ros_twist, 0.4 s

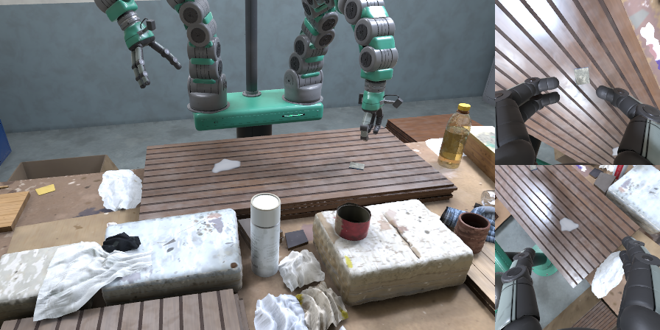R 500 -386 360, 29 44 -85, 75 -66 -8, 126, tips 0 -75 146, 12 74 147, -12 74 147. L 646 224 158, 6 0 -100, 72 -69 5, 50, tips 0 35 132, 12 -32 131, -12 -32 131. Camera 1623 -355 661, -86 17 -49, 20 98 -1

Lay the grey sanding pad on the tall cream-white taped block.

right_twist: {linear: {x: 0.000, y: 0.000, z: 0.000}, angular: {x: 0.00, y: 0.00, z: 0.00}}
right_gripper: {position: 0.126}
right_thumb: {thumb_x: 0.000, thumb_y: 0.000, thumb_z: 0.000}
right_index: {index_x: 0.000, index_y: 0.000, index_z: 0.000}
right_middle: {middle_x: 0.000, middle_y: 0.000, middle_z: 0.000}
left_twist: {linear: {x: 0.010, y: -0.059, z: -0.162}, angular: {x: 0.02, y: 0.20, z: 0.43}}
left_gripper: {position: 0.049}
left_thumb: {thumb_x: 0.000, thumb_y: 0.000, thumb_z: -0.004}
left_index: {index_x: 0.000, index_y: -0.001, index_z: -0.002}
left_middle: {middle_x: 0.000, middle_y: -0.001, middle_z: -0.002}
